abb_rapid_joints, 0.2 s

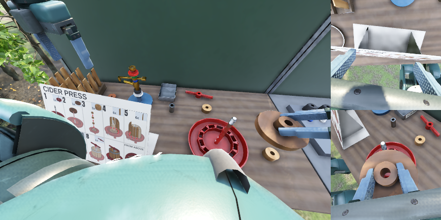R joints 113 83 -106 128 -57 56 -41, 367 -194 279, 16 69 -70, 98 -22 1, 41. L joints 168 82 -134 117 -66 115 -144, 302 391 368, 0 0 -100, 0 -100 0, 110. Torso joints 392. Base. Head 22 50. Camera 101 28 535, 59 24 -77, 37 -93 0
T_ROB_R: MoveAbsJ [113.1,82.7,-106.4,127.5,-56.7,55.9,-40.7], vmax, fine, tool0;
T_ROB_R: g_MoveTo 41.0;
T_ROB_L: MoveAbsJ [168.1,82.1,-134.3,116.8,-66.0,115.4,-143.7], vmax, fine, tool0;
T_ROB_L: g_MoveTo 110.0;
Set_torso [392.4];
Set_base [0.0,0.0,0.0];
Set_head [21.7,50.4];

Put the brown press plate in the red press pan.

T_ROB_R: MoveAbsJ [112.8,80.9,-106.3,127.9,-57.5,54.4,-38.8], vmax, fine, tool0;
T_ROB_R: g_MoveTo 31.2;
T_ROB_L: MoveAbsJ [168.0,82.2,-134.3,116.7,-66.1,115.4,-143.8], vmax, fine, tool0;
Set_base [-0.2,-0.1,0.0];
Set_head [21.7,50.3];
